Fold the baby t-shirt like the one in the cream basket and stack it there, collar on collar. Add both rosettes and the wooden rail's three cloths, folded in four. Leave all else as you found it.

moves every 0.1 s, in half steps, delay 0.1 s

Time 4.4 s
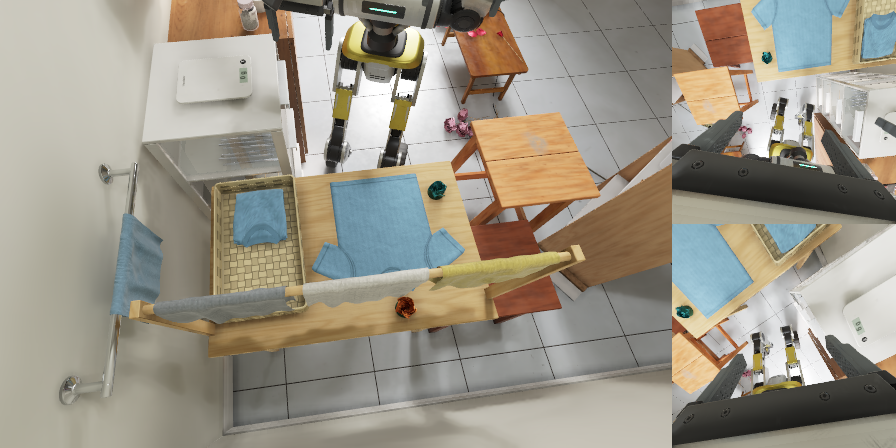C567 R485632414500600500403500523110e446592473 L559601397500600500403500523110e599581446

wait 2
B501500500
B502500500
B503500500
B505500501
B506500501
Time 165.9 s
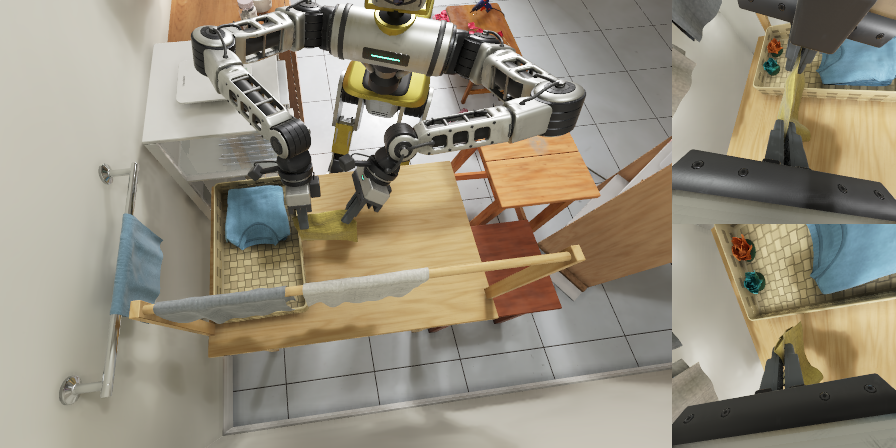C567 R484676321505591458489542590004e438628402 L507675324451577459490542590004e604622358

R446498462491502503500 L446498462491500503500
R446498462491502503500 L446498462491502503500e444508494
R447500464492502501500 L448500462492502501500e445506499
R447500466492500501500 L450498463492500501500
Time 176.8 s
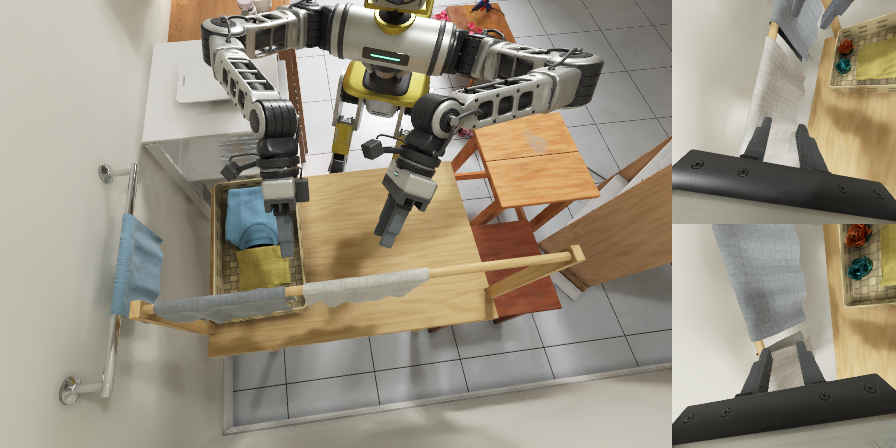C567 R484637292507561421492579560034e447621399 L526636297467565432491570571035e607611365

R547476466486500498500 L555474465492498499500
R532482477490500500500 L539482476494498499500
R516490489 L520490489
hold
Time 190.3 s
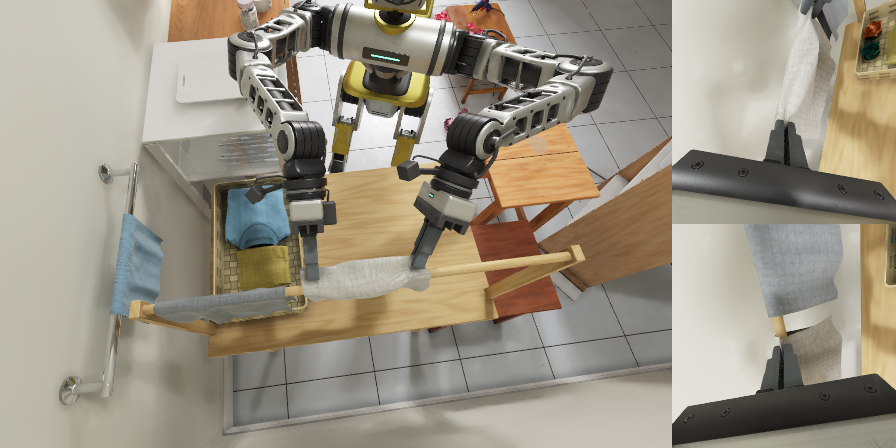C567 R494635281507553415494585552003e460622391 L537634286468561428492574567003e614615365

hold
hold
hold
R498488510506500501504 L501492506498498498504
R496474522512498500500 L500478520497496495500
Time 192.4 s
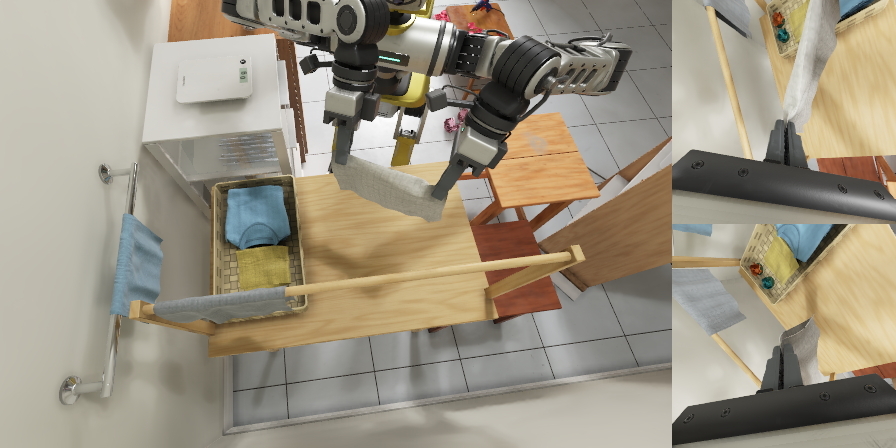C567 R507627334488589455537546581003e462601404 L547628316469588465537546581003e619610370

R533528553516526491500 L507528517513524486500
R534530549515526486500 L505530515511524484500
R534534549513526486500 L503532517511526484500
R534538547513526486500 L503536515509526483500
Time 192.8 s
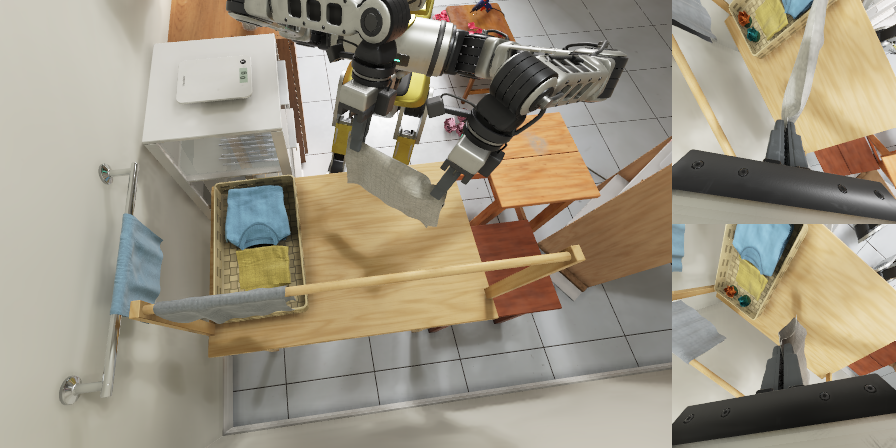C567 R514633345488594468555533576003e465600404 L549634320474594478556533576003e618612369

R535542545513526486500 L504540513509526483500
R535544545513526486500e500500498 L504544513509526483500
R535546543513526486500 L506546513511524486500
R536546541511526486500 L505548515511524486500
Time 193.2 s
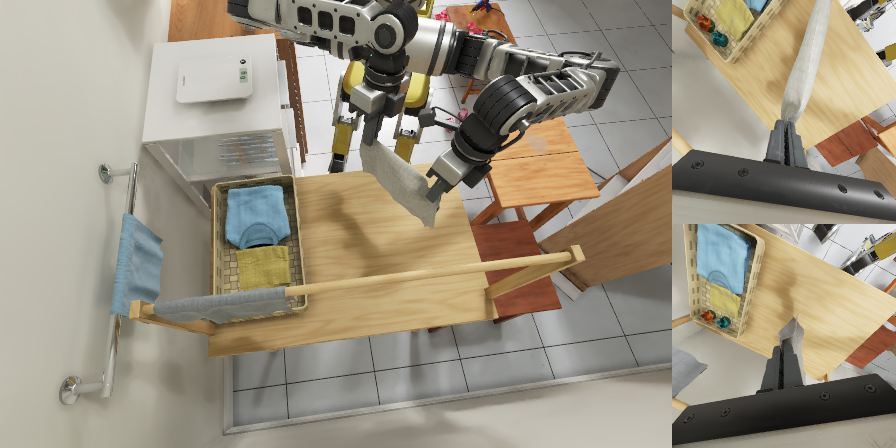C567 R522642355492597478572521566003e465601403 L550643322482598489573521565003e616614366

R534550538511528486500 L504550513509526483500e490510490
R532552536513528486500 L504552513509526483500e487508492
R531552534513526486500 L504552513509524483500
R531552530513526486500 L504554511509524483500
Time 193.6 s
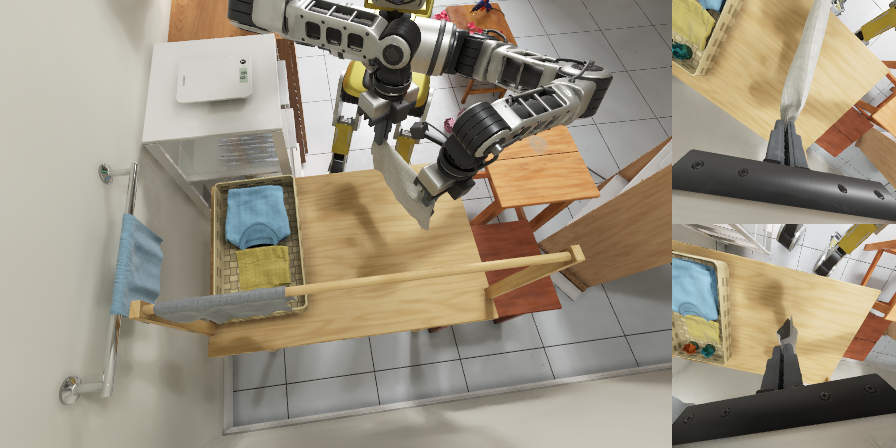C567 R529653363499599487586508551003e465602402 L551654326492600499586507551003e614617364

R530554528509526483500 L502554513507526483500
R530558526507524481500 L498558512505526483500
R529560521505524481500 L494562509503524482500
R527564519505524481500 L492564509503524480500e472514487
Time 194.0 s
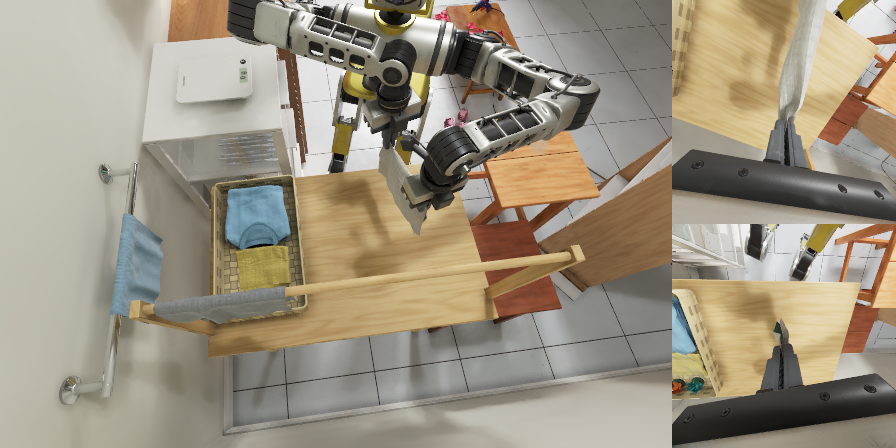C567 R536665369509599493594494534003e464606399 L551666328506600504594493534003e611621361

R527566517505524481500 L490566508501524480500e466514486
R526564517505524481500 L488564508501524482500e466516486
R522554514505520485500 L491554507503520484500e471516489
R516538511504514490500 L495538505502514488500
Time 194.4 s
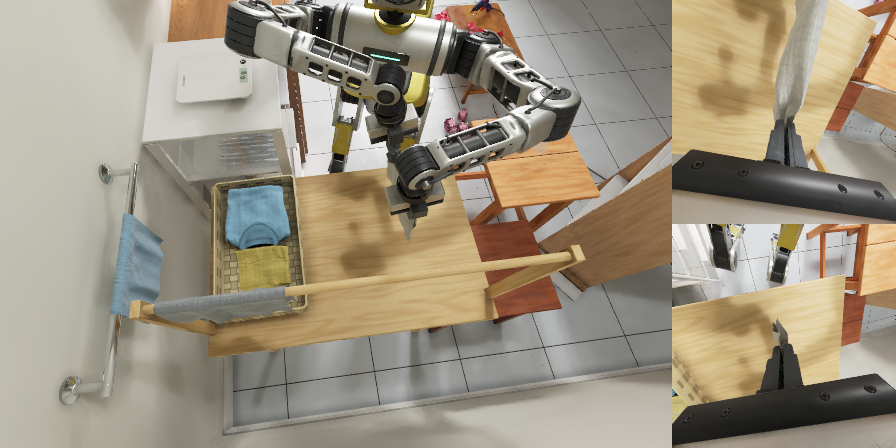C567 R541679373522597495596479517003e462611396 L549680330521598504596479517003e604624358

R507520505501506494500 L498518502
R502504502500502498500
L500500500500502500500
L500500500
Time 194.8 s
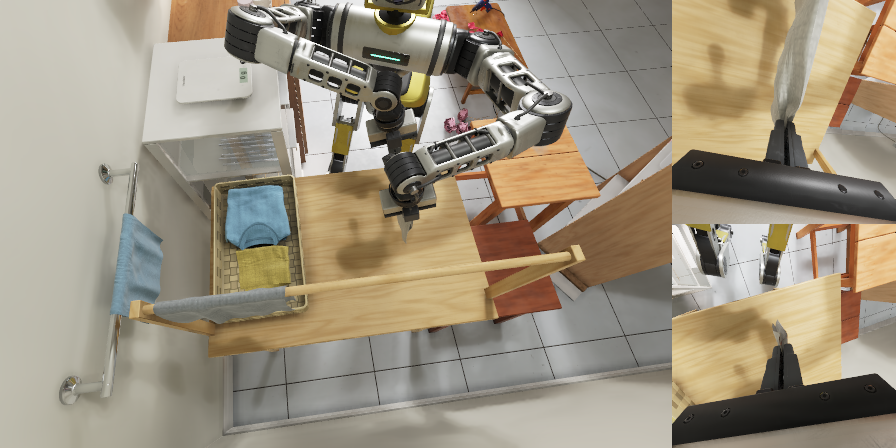C567 R543683374525597495596476512003e461613395 L548683330524597503596475512003e601626356

L500500500500500500500
hold
hold
hold
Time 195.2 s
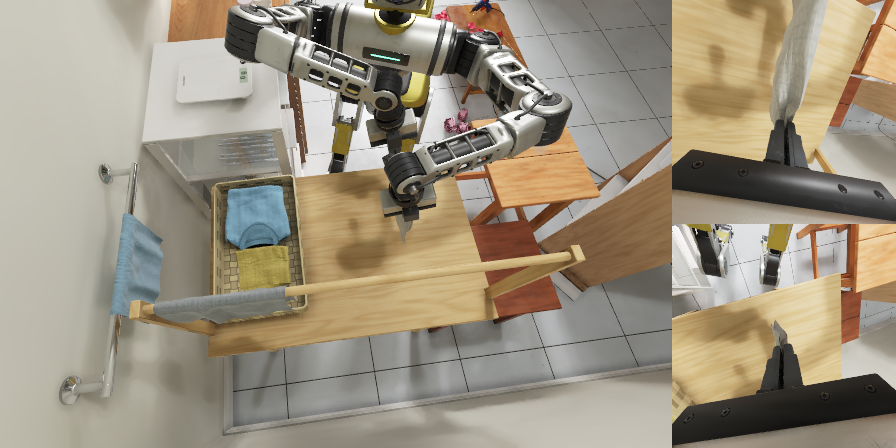C567 R543683374525597495596476512003e462613395 L548683330524597503596475512003e601626356

hold
hold
hold
hold
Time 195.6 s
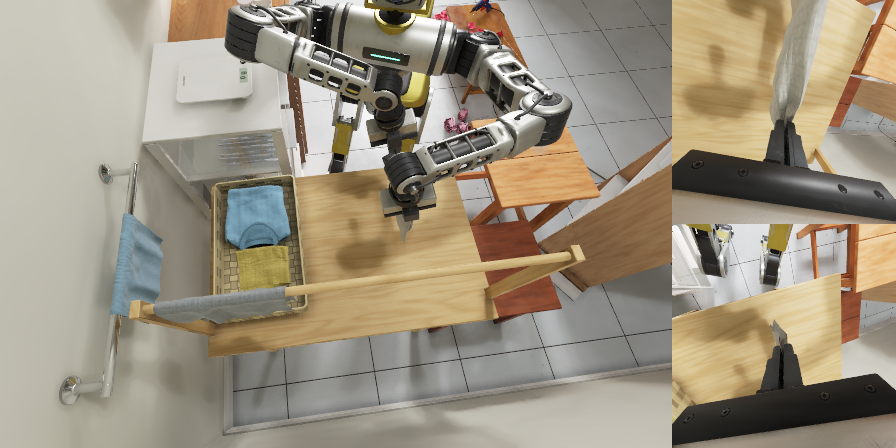C567 R543683374525597495596476512003e462613395 L548683330524597503596475512003e601626356

hold
hold
hold
R500510500500500498500 L498510500500500498500
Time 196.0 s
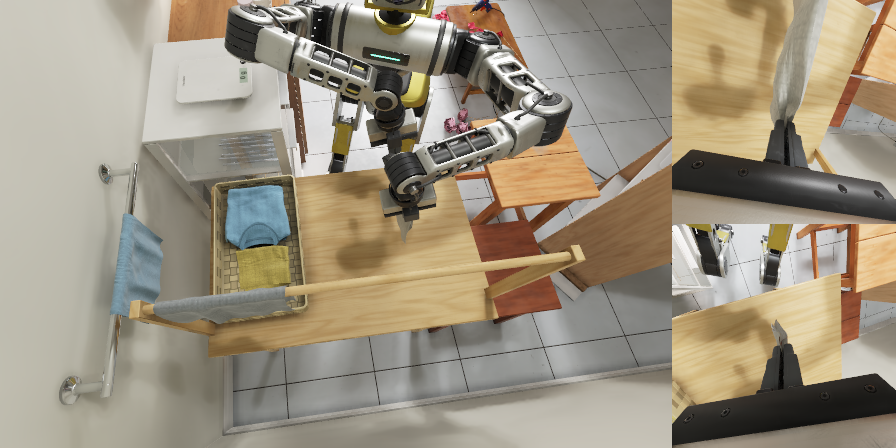C567 R543683374525597495596476512003e462613395 L548683330524597503596475512003e601626356

R498520500499500496500 L498520500501500496500
R494530499499500494500 L496532499501500494500
R492536499501500492500 L492536499501500494500
R488534498501500492500 L486536500501500494500
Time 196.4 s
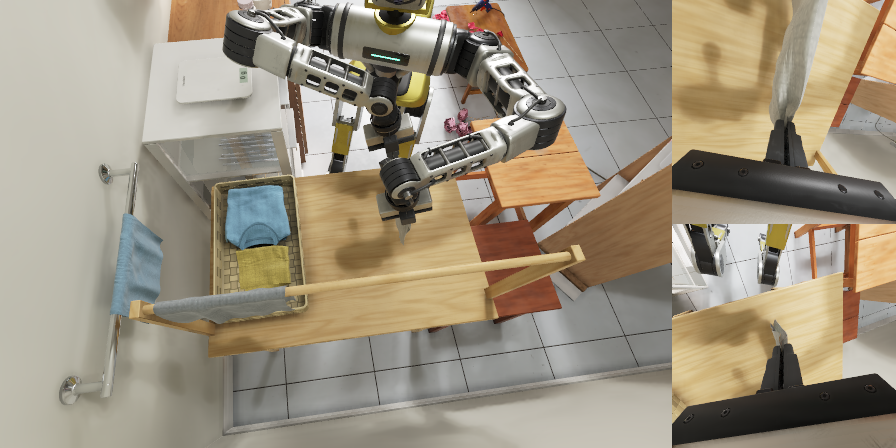C567 R542688374528596494595473512003e460615395 L548688330527596504595472512003e600628356

R480528497501500494500 L478528498499500494500
R470522497501500494500e470512509 L470524497499500494500
R462522497e465512512 L464522496
R462522495 L462524495500502498500
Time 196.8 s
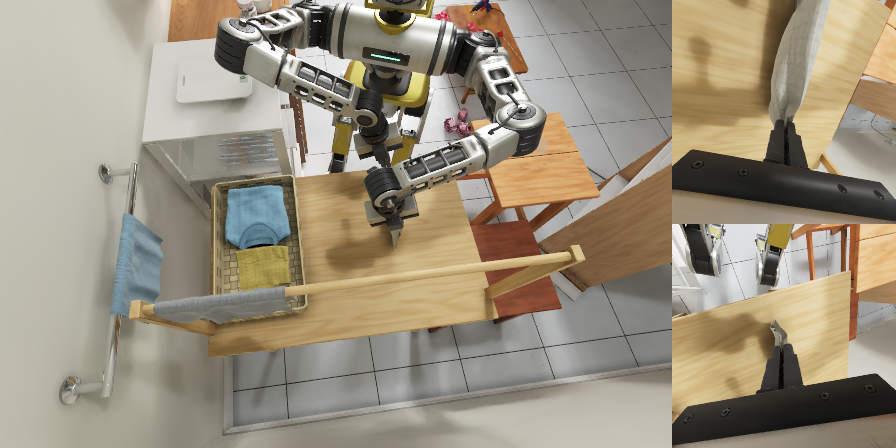C567 R537694373532594495594468512003e455619395 L542695330532595504594468512003e593632354

R464526496 L464524496
R467526494 L468526496500500500500e463510502
R466528496 L468528494
R468528496500500502500 L468528496500500502500
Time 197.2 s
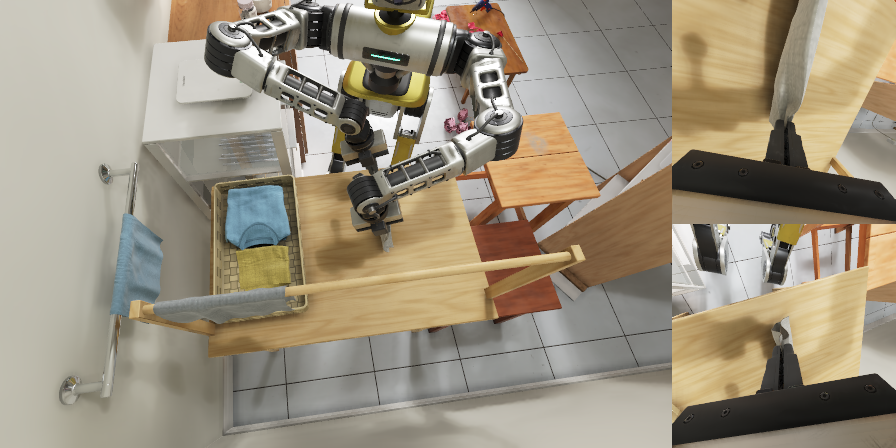C567 R529699372533594495594468512003e448622397 L535700329532595504594468512003e584635354

R470530497 L468530496
R472530497 L470530497500500502500
R470532497500502502500 L472532497
R472532495 L474532496500500502500
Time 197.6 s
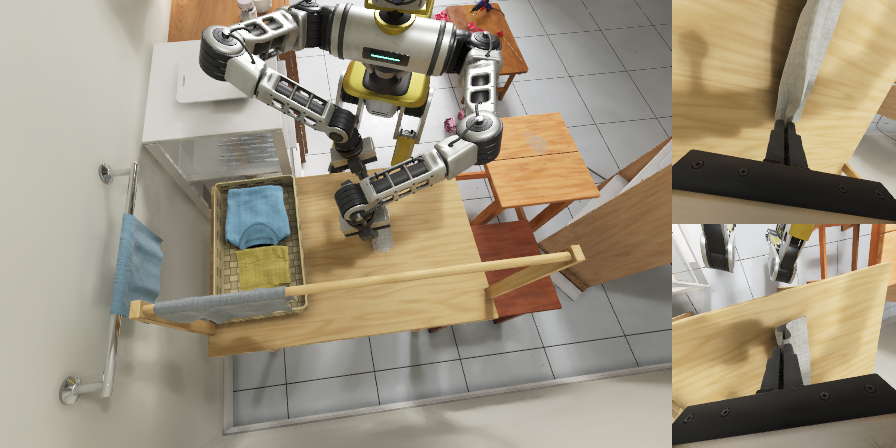C567 R523706371532595495594469512003e444626398 L528707328531595504594469512003e577639354

R474534496500500502500 L474534497500500502500
R474534496 L474534497
R474532497500500502500 L472534497498500502500
R472532497 L472532495497500504500
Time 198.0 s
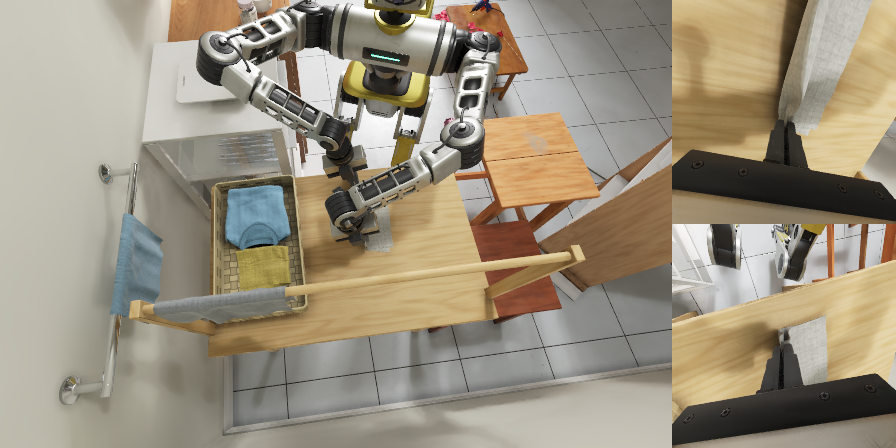C567 R517713371530595495595470512003e441629399 L522714327530595504595470512003e570645355

R472532497499500504500 L472530495499500504500
R476526496e493504503 L478526498
R484518497 L484518499500502502500
R492508499 L492510499
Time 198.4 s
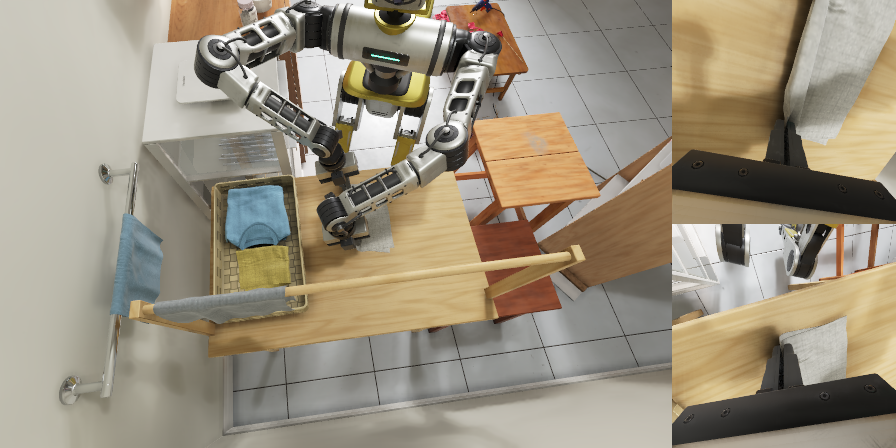C567 R512719370529596495595472512003e439632400 L517720326528596504595472512003e564650357

hold
hold
hold
R496498499500500502510 L496502499500500502510
R494498499500500502511 L494500499500500502511
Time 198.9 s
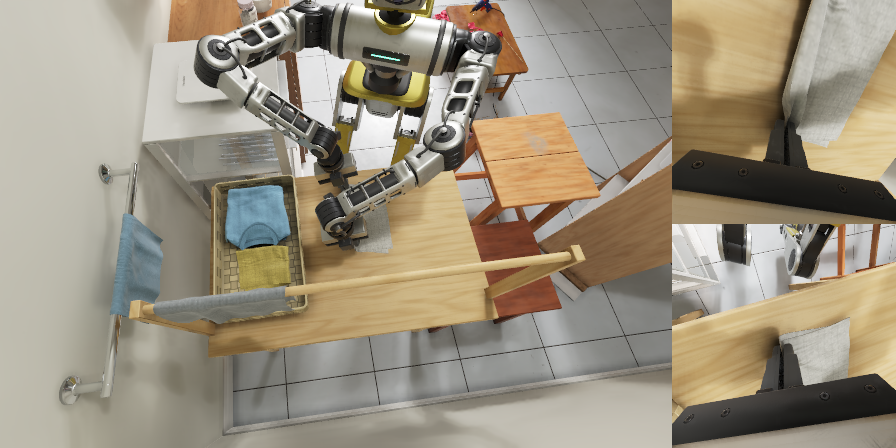C567 R511720370528596495595472512003e438632400 L517720326528596503595472511003e563651358

R492500499500500502500 L494500499
R492498499500500502510 L494496499500498502510
R492488499499500504500 L490488498499500506500
R492476499499500506511 L490476498499500508510
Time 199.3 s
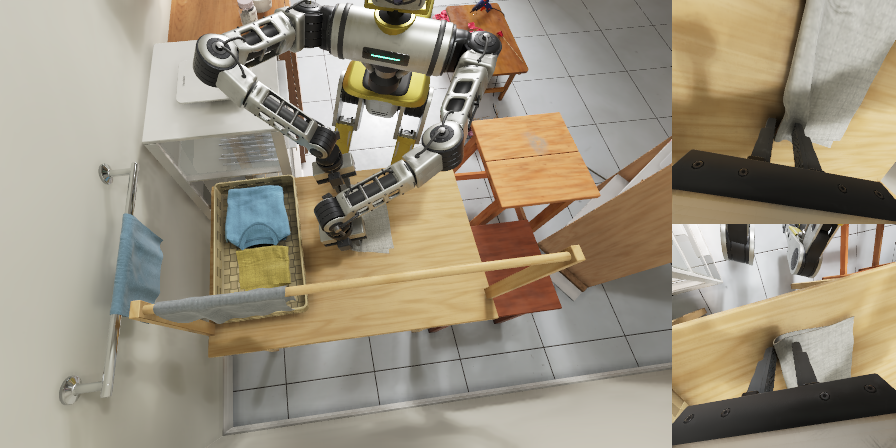C567 R510719370527596494596474512024e438632400 L515720326527596503596473512024e562651358

R496458499498500510500 L494458499500500510500e519468493
R502446500500500514506 L500446500500498512507
R506448501500496514500 L508448501498496514500
R506458501498490512504 L514458502497492516504
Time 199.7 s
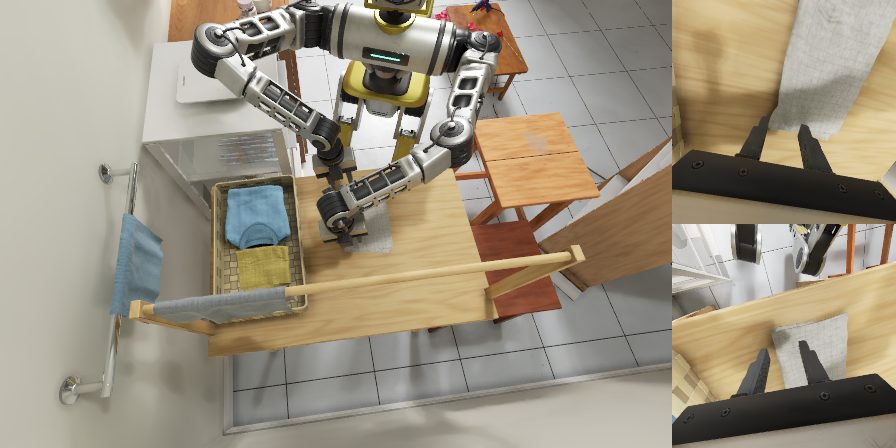C567 R509711369520598493597481512041e440626401 L514712326519598502597480512041e567645357

R502470500499480508500 L520468503497480516500
R500478500497472506504 L526476503498470514504
R496482497497468504500 L532482502498466512500
R496482497497466504503 L536484504498466514503e566478495
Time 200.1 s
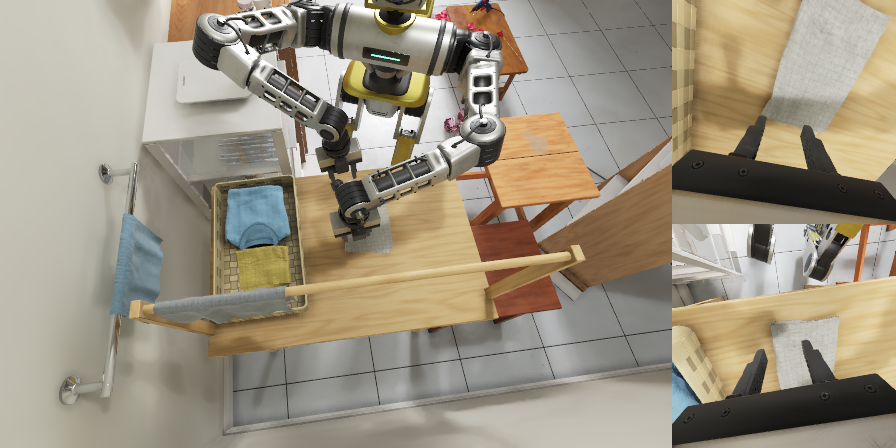C567 R509704370514599494596488526049e442622402 L518705327508600502596492526049e579640354

R496486497499466504500 L542486505498466514500
R496488497499466504504 L544486504498466514504
R495490495497466504500 L542488503498466514500
R495492495497466504504 L538490505498466512503
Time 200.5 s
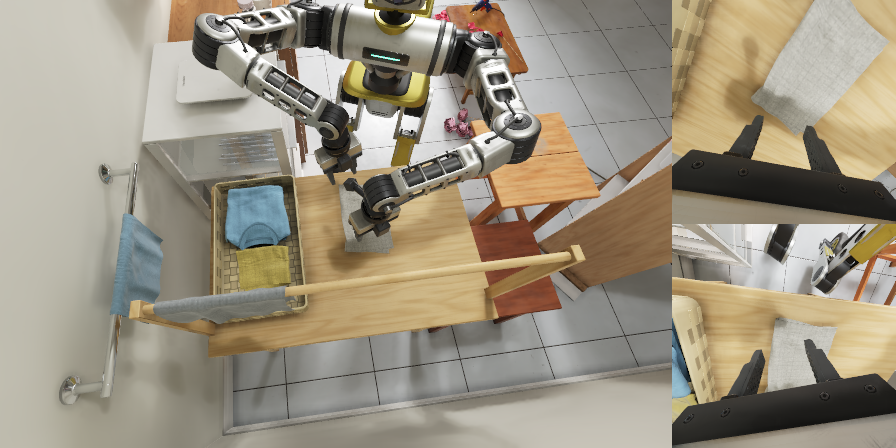C567 R509701369513599496586491549056e441622402 L527701327498600500587502550056e595636353

R497494495497466504500e504498499 L534494504498468512500
R499496494497466504500 L530496501498468514503
R501498492497466504500 L528498503502466513500
R502500490500466502505 L521498508506466511503
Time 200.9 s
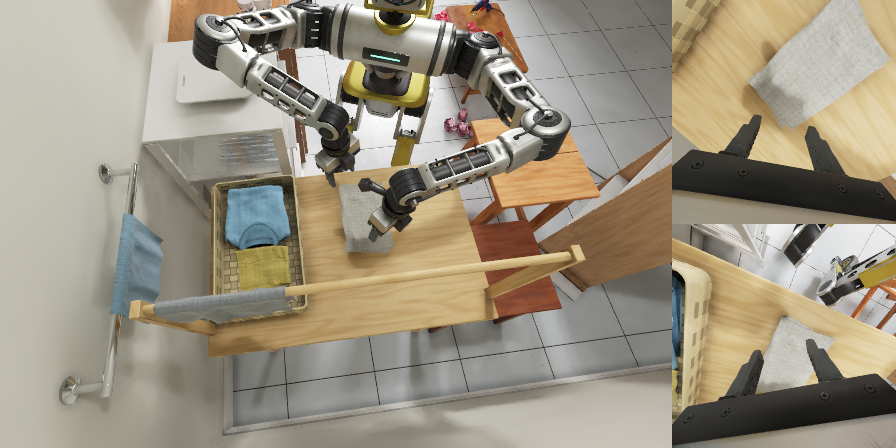C567 R508699368511599497571494570060e441622402 L534700328488599496571511570062e608636355

R502500486500466502500 L514500513508468512500e537498510
R503500482498466502503 L513502519508468512503
R503500480498466502500 L512500522510468514500
R504502476498466502503 L510502526510468514503
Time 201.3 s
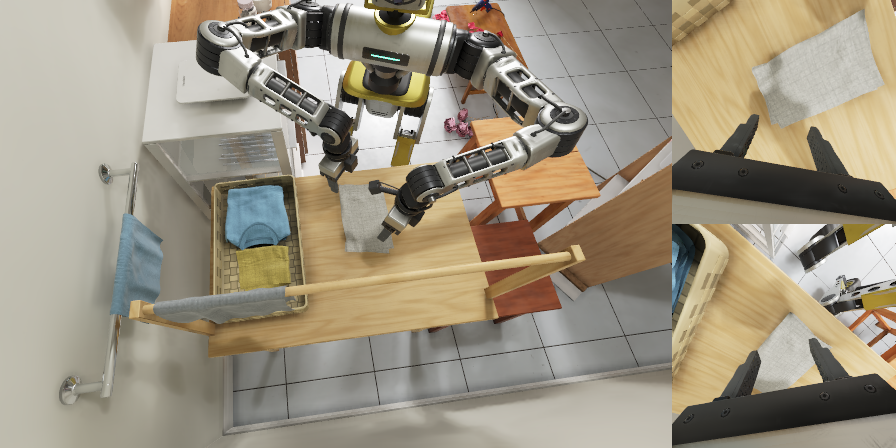C567 R508699365510600499551496586068e443624400 L538700331480598497550513586068e616636357

R505500472498466502500 L507502530510468512500
R505500470498466502503 L506500534510468512503
R507500471498466502500 L506500534510466514500
R507500471498466502503 L509500532510466514503
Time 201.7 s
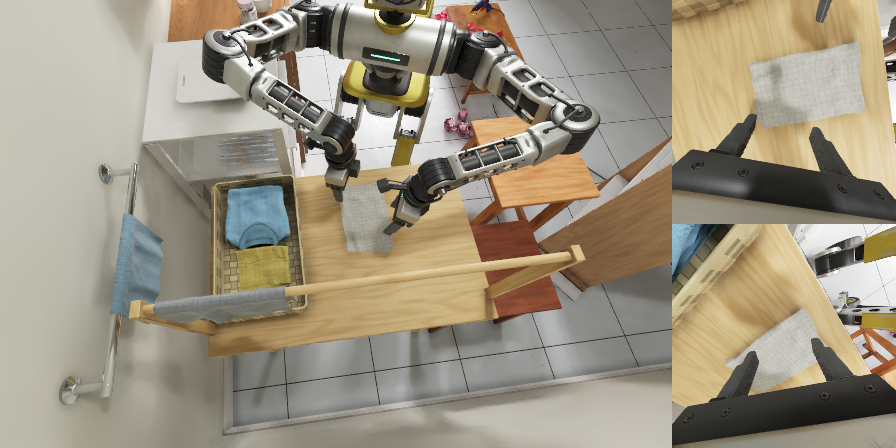C567 R509699359509600500527497596074e445627397 L540700337471596498527510596074e624637360

R507500471498466502500 L509500532510468512500e531500518
R505500470498466502500 L507500530510470512500e529498517
R504500476498472502500 L506500523508474510500
R503500484498480502500 L505500517507482507500
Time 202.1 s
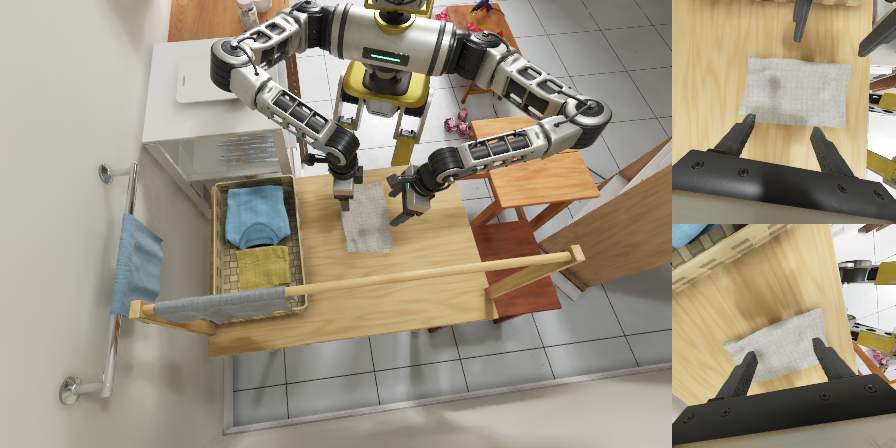C567 R511699353508600501502499600077e449630393 L541700344463593496502505600077e631638364

L503500509503490505500
R500500498500498500500
hold
hold
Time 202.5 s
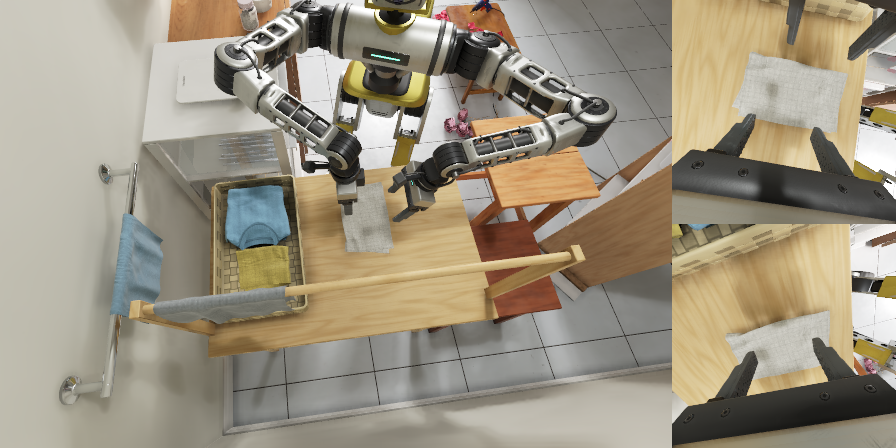C567 R511699351507600501493500600077e450630392 L542700346459591495492502600077e634639366

R500510498500498500500 L494510501
R501520494 L487520504500498500500
R504532490500496500500 L481532507502496500500
R506538491500496500500 L474540510502496502500
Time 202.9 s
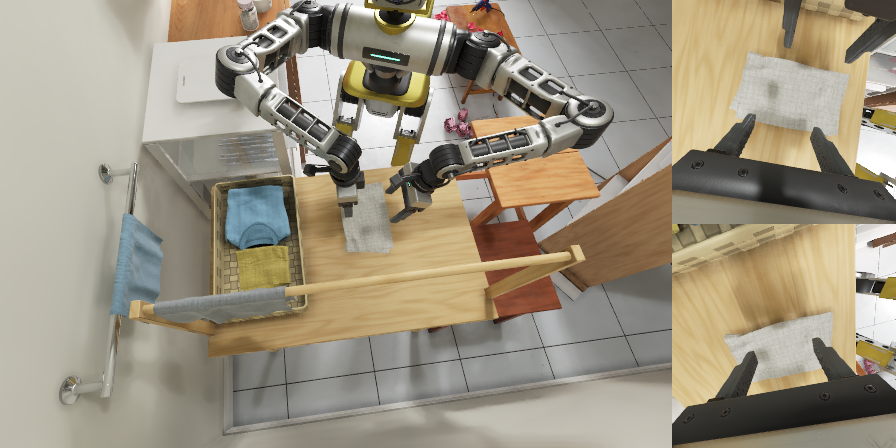C567 R511702350507600501492500600077e451632392 L540702347459591495491502600077e632639365

R504542490498496500500 L476544508502496502500
R504546490498494500500 L480544509502496502500
R501548492 L489544506
R501546496e510518492 L497542504e491512494
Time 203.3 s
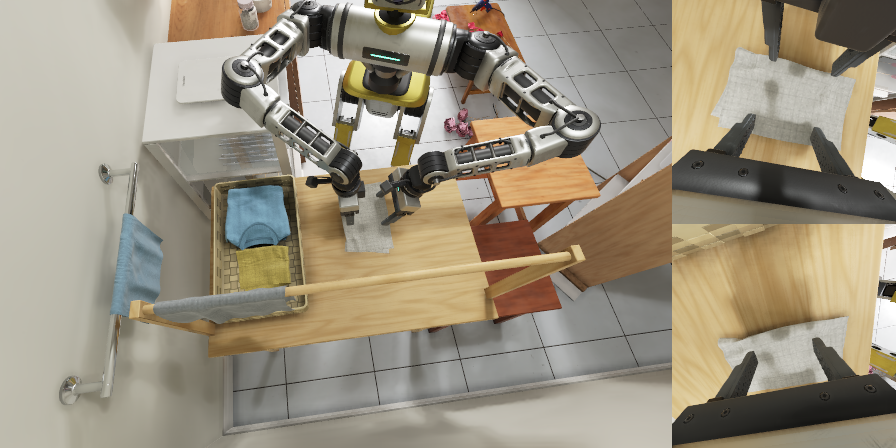C567 R512712348507600501488500599077e452637389 L535712349458591495488500599077e628643361

R500538498 L500534502
R500528498 L500524502
R498522500 L500518502
R500516500 L500516500
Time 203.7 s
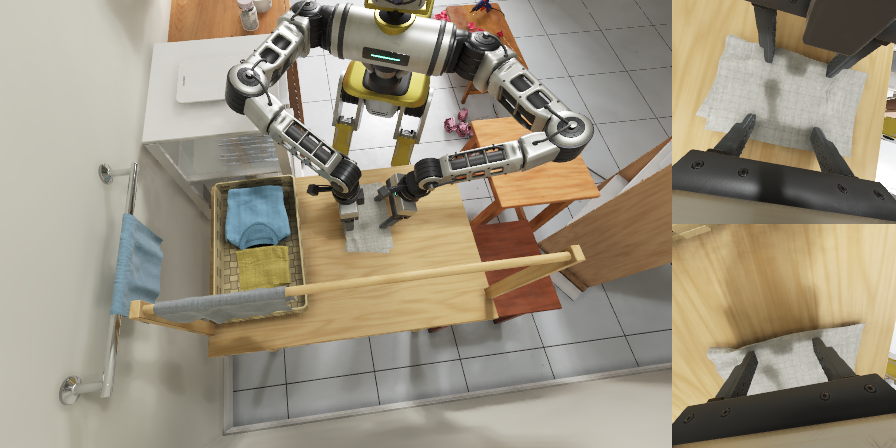C567 R512719347507600501488500599077e454640388 L535719349458591495488500599077e626646360

R500514500 L500514500
R500512500 L500512500
R500508500 L502510500
R500508500
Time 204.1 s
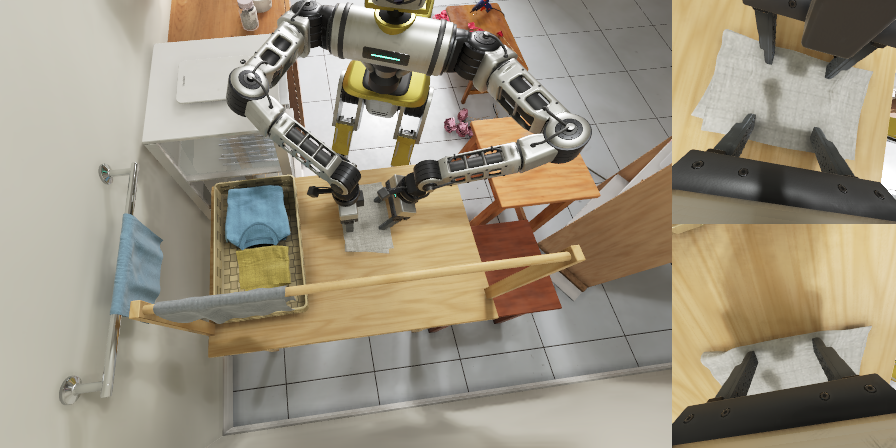C567 R512721348507600500488500599077e454642388 L535720349458590495488500599077e626647360

hold
hold
R500508500500500500496 L502510500502498498496
hold
R500508498 L502510498500500498500
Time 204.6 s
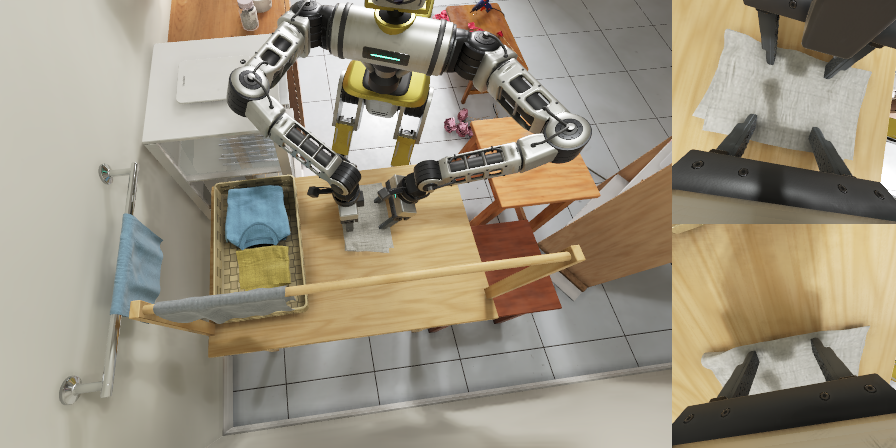C567 R512721348507600501488500599073e454642388 L535720349458590495488500599073e626647360

hold
R500508498500500500495 L502510498500500498495
hold
hold
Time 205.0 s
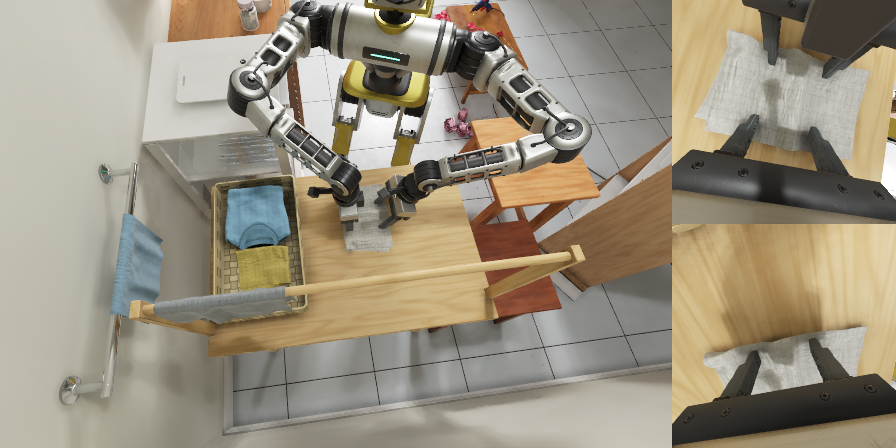C567 R512721347507600501488500599068e455642388 L535720349458590495488500599068e626647360

hold
R500508498500500500495 L502510498500500498495
hold
L502510498502500498497
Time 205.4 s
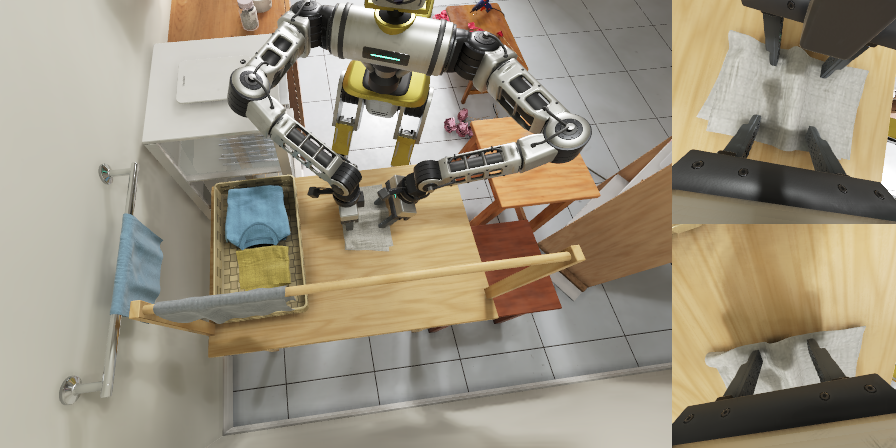C567 R513721347506600501488500599063e455642387 L535720349458590495488500599063e626647360

hold
hold
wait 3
L502510498500500498503
hold
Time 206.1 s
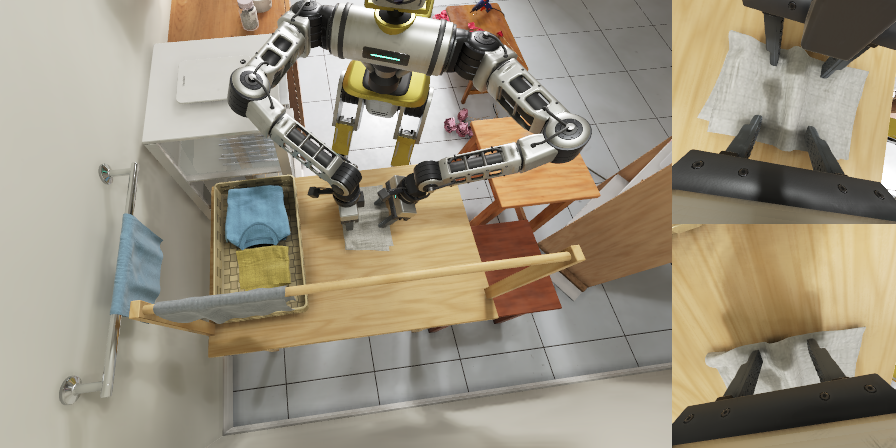C567 R513721347506600501488500599063e455642387 L535720349458590495488500599060e626647360

hold
L502510500500500500497
hold
L502510498502500498500
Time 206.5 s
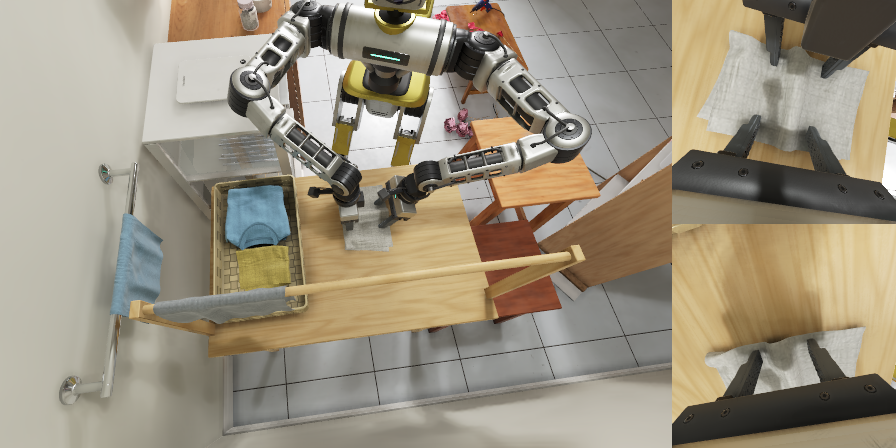C567 R513721347506600501488500599063e455642387 L535720348457590495488500599060e626647360

hold
hold
hold
L502510500500500498503
hold
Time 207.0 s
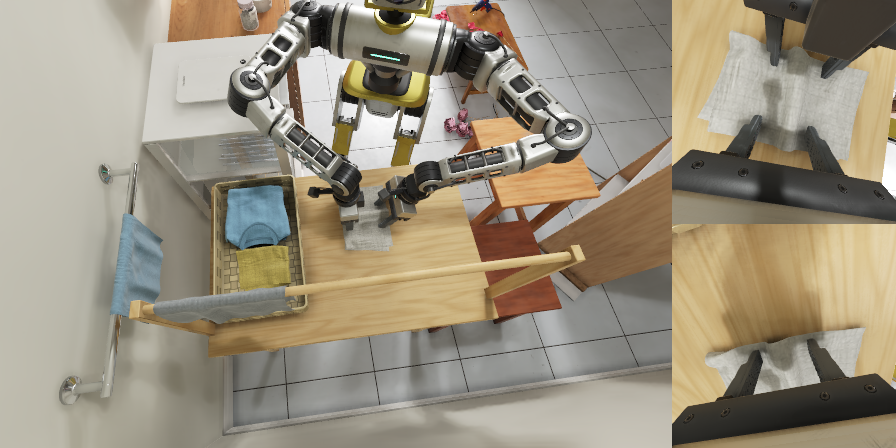C567 R513721347506600501488500599063e455642387 L535720348457590495488500599060e626647360

hold
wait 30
R500506498500498498495 L502510500500500498495
L502510498
R500508498500500500500
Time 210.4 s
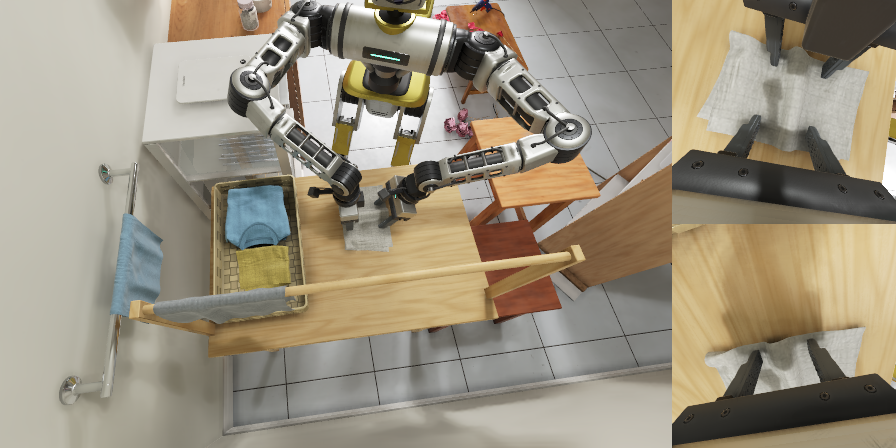C567 R513721347507600501488500599058e455642387 L535720348457590495488500599058e626647360

L502510498502500498497
L502510498502500498490
hold
L502510500500500498509
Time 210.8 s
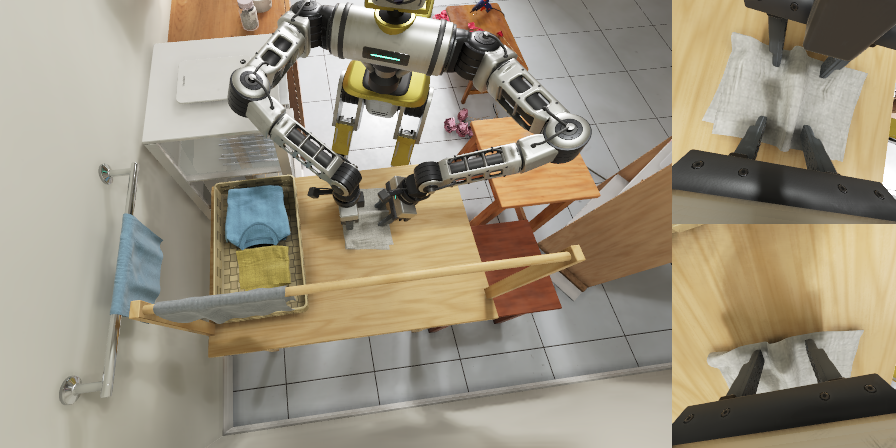C567 R513721347507600501488500599058e455642387 L535720348457590495488500599048e626647360

hold
hold
hold
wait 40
R500508498500500500495 L502510500500500498496
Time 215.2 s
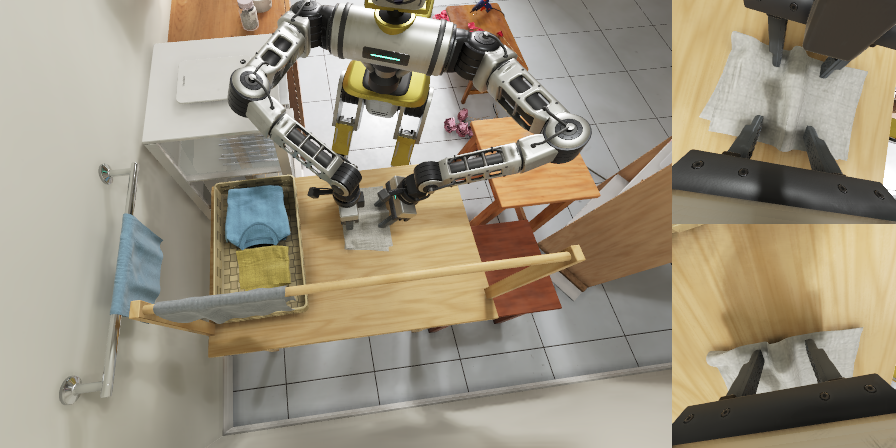C567 R513721347507600501488500599058e455642387 L535720348458590495488500599057e626647360

hold
L502510500502500498497
R498508498500500498497
hold
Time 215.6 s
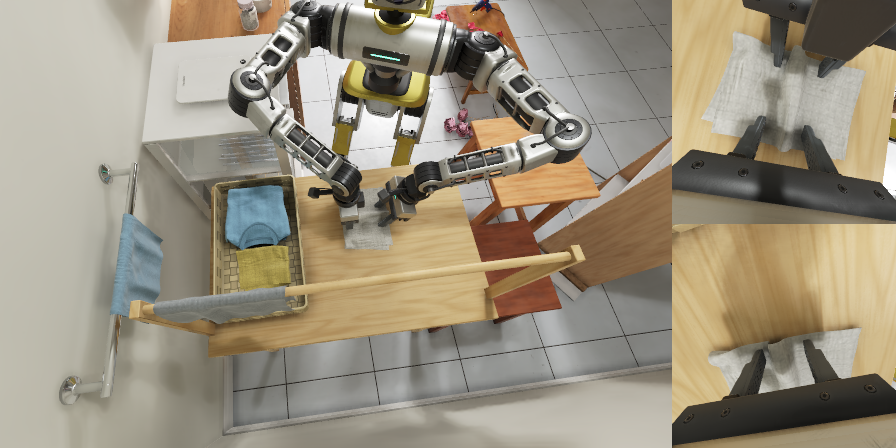C567 R513721347506600501488500599050e455642387 L535720348458590495488500599050e626647360

hold
R500508498500500500497 L502510500500500498497
L502510498
hold
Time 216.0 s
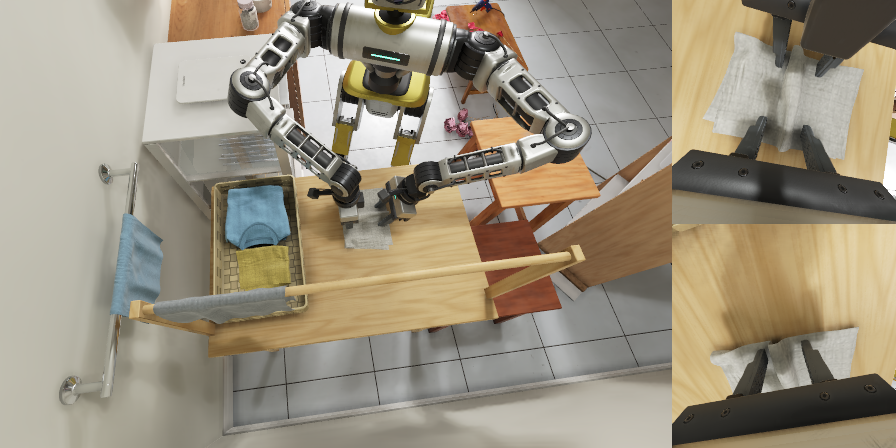C567 R513721347507600501488500599047e455642387 L535720348458590495488500599047e626647360

hold
R500508498500500500495 L502510498500500500495
hold
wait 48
R500508498500500500495 L502510498502500498495
